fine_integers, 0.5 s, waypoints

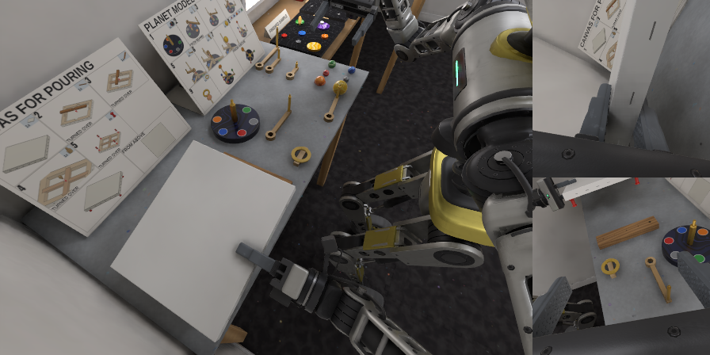R 363 -190 262, 26 85 -46, 95 -30 -1, 110. L 378 373 128, 99 -15 0, -4 -25 -97, 22. Base. Camera 279 489 604, 22 -50 -84, -93 -36 -2
36266,-19025,26249,-18209,-13295,-11012,11000,37752,37348,12845,-13412,12017,-15002,2233,0,0,0

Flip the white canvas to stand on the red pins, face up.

36244,-19046,26255,-18203,-13296,-11017,11000,40435,36884,5486,-11409,13038,-13337,21,-3,-13,-1
